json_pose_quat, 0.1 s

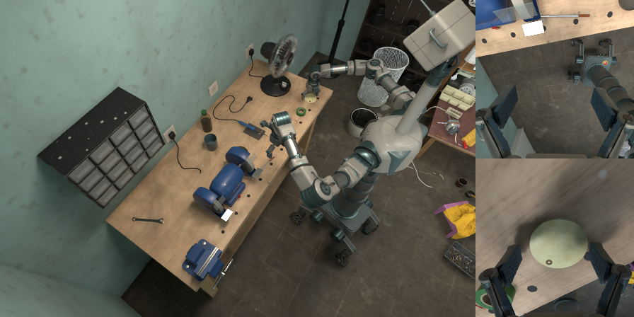R 595 -198 13, -1 -1 -100, -40 -92 1, 89. L 337 420 323, 0 0 -100, 0 -100 0, 96. Base. Camera -110 1018 1472, 40 -32 -86, -68 -74 -4
{"right": {"position": [0.595, -0.198, 0.013], "rotation": [0.006, 0.979, -0.203, -0.002], "gripper": 0.089}, "left": {"position": [0.337, 0.420, 0.323], "rotation": [0.000, 1.000, 0.001, -0.001], "gripper": 0.096}, "base": [0.000, 0.000, 0.000]}

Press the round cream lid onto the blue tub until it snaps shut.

{"right": {"position": [0.594, -0.198, 0.013], "rotation": [0.005, 0.979, -0.203, -0.003]}, "left": {"rotation": [0.000, 1.000, 0.001, 0.000]}}
